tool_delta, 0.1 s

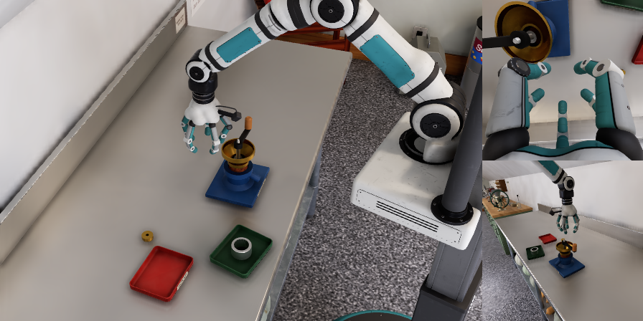R -97 1133 1379, 0 100 0, -98 0 -20, 70, tips 0 -44 147, 41 -13 147, 25 35 147, -25 35 147, -41 -14 147. Base. Camera 1335, 0 66 75, 100 0 0

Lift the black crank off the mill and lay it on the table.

R495481488500500545502i501500500m501501500r499501500l499500500 B500500500
